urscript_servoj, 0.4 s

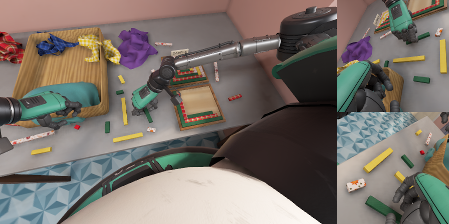R joints 68 55 -98 112 85 -38 -37, 346 -82 19, -1 -3 -100, 5 100 -3, 10, tips 17 29 107, 17 64 108, 7 43 74, -10 40 66, -22 39 59. L joints 38 69 -51 124 81 -53 -24, 378 153 121, 1 0 -100, -37 93 0, 9, tips 17 -30 106, 17 -65 108, 7 -44 74, -10 -40 66, -22 -39 59. Torso joints 295. Base. Head -27 61. Camera 89 -30 548, 37 -23 -90, -46 -89 3
servoj([1.1820, 0.9515, -1.7158, 1.9597, 1.4919, -0.6712, -0.6473]) # right
rq_move(229) # right
set_thumb([0.017, 0.029, 0.107]) # right
set_index([0.017, 0.064, 0.108]) # right
set_middle([0.007, 0.043, 0.074]) # right
set_ring([-0.010, 0.040, 0.066]) # right
set_little([-0.022, 0.039, 0.059]) # right
servoj([0.6612, 1.2015, -0.8856, 2.1694, 1.4126, -0.9250, -0.4226]) # left
rq_move(231) # left
set_thumb([0.017, -0.030, 0.106]) # left
set_index([0.017, -0.065, 0.108]) # left
set_middle([0.007, -0.044, 0.074]) # left
set_ring([-0.010, -0.040, 0.066]) # left
set_little([-0.022, -0.039, 0.059]) # left
set_torso([0.295])
set_base([0.000, 0.000, 0.0000])
set_head([-0.4781, 1.0578])

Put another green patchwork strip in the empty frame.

servoj([1.1523, 0.9386, -1.7223, 1.9269, 1.4803, -0.6405, -0.6719]) # right
rq_move(242) # right
set_thumb([0.017, 0.033, 0.107]) # right
set_index([0.018, 0.060, 0.108]) # right
set_ring([-0.010, 0.041, 0.065]) # right
set_thumb([0.017, -0.029, 0.107]) # left
set_index([0.018, -0.064, 0.108]) # left
set_middle([0.007, -0.043, 0.074]) # left
set_little([-0.021, -0.039, 0.059]) # left
